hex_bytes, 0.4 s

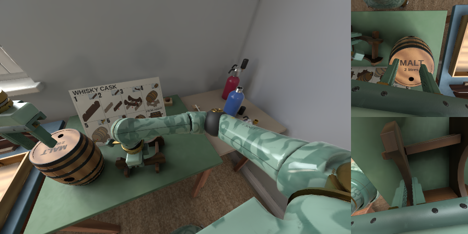R -144 484 224, 0 100 0, -14 0 99, 12. L -370 275 179, -1 100 0, -99 -1 -12, 45. Base. Head -23 44. Camera 1314, 0 70 72, 100 0 0

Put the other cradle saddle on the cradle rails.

80680292F800800800FFF800800800800800800979800800800800800
